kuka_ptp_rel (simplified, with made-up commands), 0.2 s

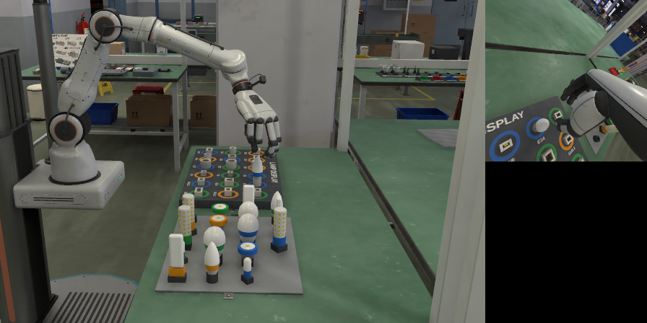R joints -5 18 95 -56 62 60, 695 -43 163, -1 0 -100, 62 -79 -1, 49, tips 21 31 177, 34 102 178, 9 101 178, -14 56 93, -30 55 84. Torso joints 418. Base. Camera 678 -1632 662, -3 95 -32, 100 3 1

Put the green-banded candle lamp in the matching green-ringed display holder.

PTP_REL {A1 3.48, A2 -1.33, A3 1.48, A4 5.08, A5 -7.69, A6 -8.64}
SET_ring({ring_x 0.0, ring_y 0.9, ring_z 0.9})
